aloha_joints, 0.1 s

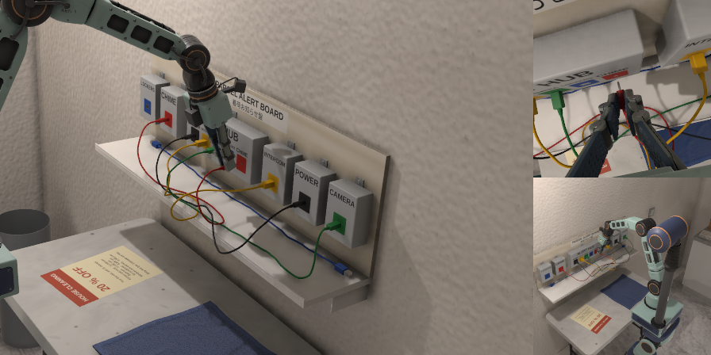R joints 1 19 -9 97 10 42 -14, 606 -73 127, 37 0 -93, -1 -100 0, 10. Torso joints 409. Base. Camera -378 -1409 835, 58 70 -41, 79 -61 7
[0.023, 0.335, -0.161, 1.702, 0.168, 0.739, -0.253, 0.08, 0.409, 0.000, 0.000, 0.000]

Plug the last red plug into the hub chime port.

[0.025, 0.351, -0.159, 1.678, 0.171, 0.747, -0.255, 0.00, 0.409, 0.000, 0.000, 0.000]
